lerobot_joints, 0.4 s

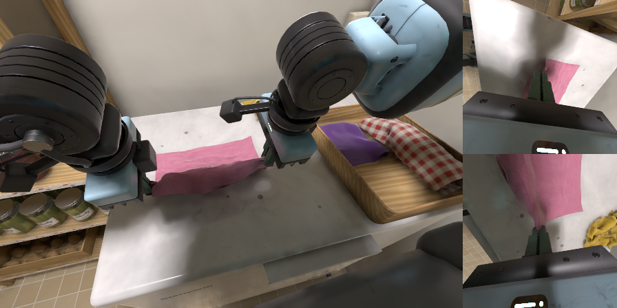R joints 141 44 -94 129 93 -87 -4, 431 -157 106, 24 0 -97, 97 -2 24, 2. L joints 140 30 -93 123 -87 87 3, 428 82 105, 23 0 -97, 97 0 23, 2. Torso joints 341. Base. Camera 212 -21 390, 65 -18 -74, -26 -96 0
{"right_j1.pos": 141.0, "right_j2.pos": 43.9, "right_j3.pos": -94.3, "right_j4.pos": 128.9, "right_j5.pos": 93.0, "right_j6.pos": -86.9, "right_j7.pos": -4.4, "right_grip.pos": 2, "left_j1.pos": 140.4, "left_j2.pos": 29.7, "left_j3.pos": -93.5, "left_j4.pos": 123.1, "left_j5.pos": -86.5, "left_j6.pos": 86.6, "left_j7.pos": 2.9, "left_grip.pos": 2, "t1.pos": 341.4, "forward.pos": 0.0, "left.pos": 0.0, "turn_left.pos": 0.0}

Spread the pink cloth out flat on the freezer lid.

{"right_j1.pos": 138.4, "right_j2.pos": 44.7, "right_j3.pos": -95.2, "right_j4.pos": 133.2, "right_j5.pos": 96.0, "right_j6.pos": -85.9, "right_j7.pos": -1.0, "right_grip.pos": 0, "left_j1.pos": 138.3, "left_j2.pos": 29.5, "left_j3.pos": -94.8, "left_j4.pos": 127.4, "left_j5.pos": -83.4, "left_j6.pos": 84.9, "left_j7.pos": 7.0, "left_grip.pos": 0, "t1.pos": 341.8, "forward.pos": 0.0, "left.pos": -0.1, "turn_left.pos": 0.0}
